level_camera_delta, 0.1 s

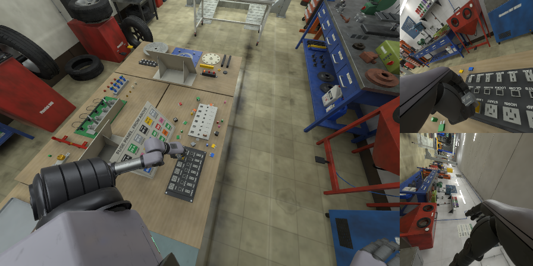R 507 494 -139, 95 30 -3, 19 -52 84, 96, tips 15 -12 123, 26 105 124, 5 106 125, -16 106 122, -40 102 103. L -130 795 278, -2 100 -2, -93 -3 -37, 22, tips 16 -28 124, 22 -66 125, 5 -65 125, -12 -43 56, -28 -40 51. Base. Camera 1763, 0 87 49, 100 0 0

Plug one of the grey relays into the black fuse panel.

R500500500r500500500 L496500483500519499485t503475491i499514496m500513494r500501500l500500500
